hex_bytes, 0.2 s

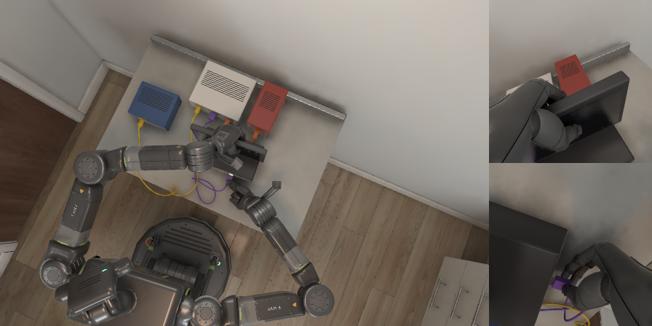R -52 1321 127, -72 32 61, 25 95 -19, 3, tips 14 39 123, 24 59 126, 6 56 125, -10 43 56, -22 42 51. L -19 1166 230, 28 95 -14, -37 -3 -93, 11, tips 16 -34 124, 22 -59 125, 5 -60 125, -12 -59 121, -27 -58 109. Base. Camera 1363, 0 99 15, 100 0 0

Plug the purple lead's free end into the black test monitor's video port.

81A7F67EA7C9730844FFF8008008008008008008008008008008008008008008007F78088277EB8047F6FFF800800800800800800800800800800800800800800800800800800
